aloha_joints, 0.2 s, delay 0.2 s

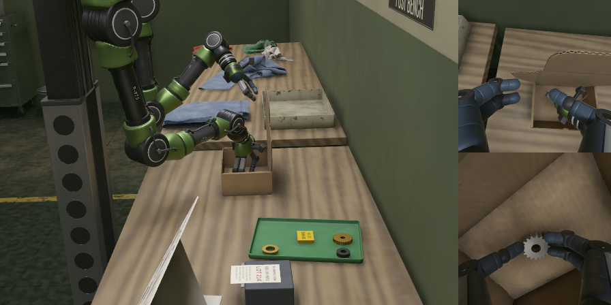R joints -46 5 89 5 -55 162, 424 129 10, 9 -5 -99, -49 -87 0, 29, tips 0 -23 128, 12 21 131, -12 25 131. L joints 22 -7 141 52 -109 84, 457 250 265, 58 1 -81, -1 -100 -2, 40, tips 0 29 129, 12 -28 130, -12 -28 131. Torso joints 651. Base. Camera 423 -1780 819, -3 94 -35, 100 2 -5
[0.375, -0.117, 2.463, 0.914, -1.899, 1.461, 0.32, 0.000, 0.029, 0.129, 0.012, -0.028, 0.130, -0.012, -0.028, 0.131, -0.808, 0.091, 1.559, 0.094, -0.952, 2.830, 0.23, 0.000, -0.023, 0.128, 0.012, 0.021, 0.131, -0.012, 0.025, 0.131, 0.651, 0.000, 0.000, 0.000]

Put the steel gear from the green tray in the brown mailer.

[0.375, -0.118, 2.463, 0.914, -1.899, 1.461, 0.32, 0.000, 0.030, 0.130, 0.012, -0.029, 0.130, -0.012, -0.028, 0.131, -0.806, 0.088, 1.544, 0.098, -0.930, 2.824, 0.11, 0.000, -0.010, 0.122, 0.012, 0.009, 0.124, -0.012, 0.011, 0.125, 0.651, 0.000, 0.000, 0.000]
